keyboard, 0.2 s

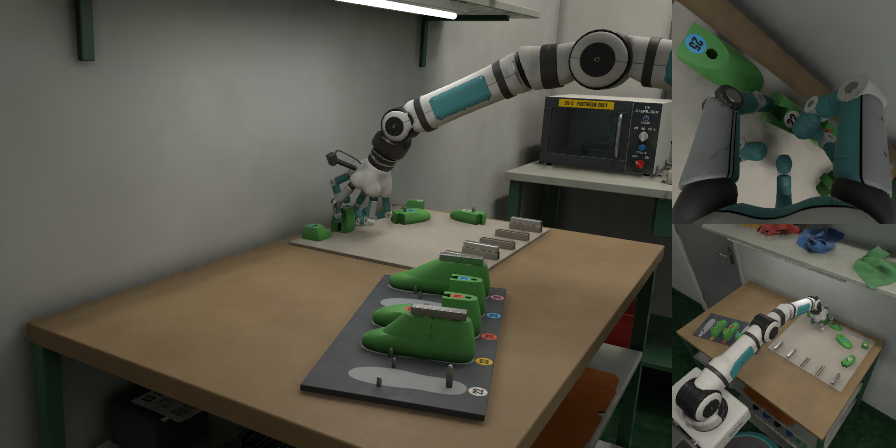R 41 346 1511, -40 87 29, 73 11 67, 50, tips 0 -32 144, 26 -8 108, 23 32 147, -16 22 108, -26 -9 109. Base. Camera 385, 1 23 97, 100 -3 0

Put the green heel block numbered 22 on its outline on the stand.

> x6 thumb 0 4 -2
